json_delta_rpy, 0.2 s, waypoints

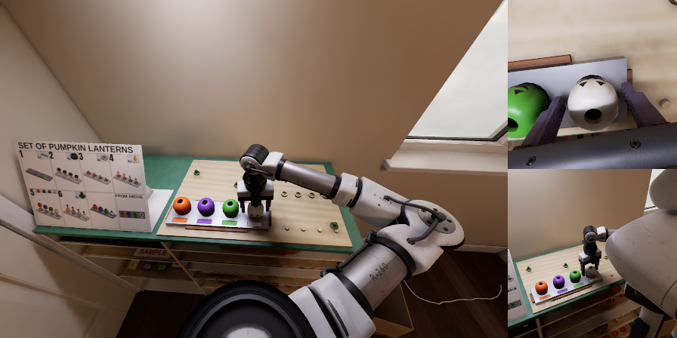R 599 -46 935, 0 -1 -100, -4 -100 1, 74. Base. Camera 252 -8 1450, 73 -7 -68, -9 -100 0

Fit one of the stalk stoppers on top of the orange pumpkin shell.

{"arm": {"position": {"x": 3.7, "y": -3.4, "z": 22.0}, "grip": 0.31}, "base": {"forward": -0.1, "left": -0.1, "turn_left": 0.0}}
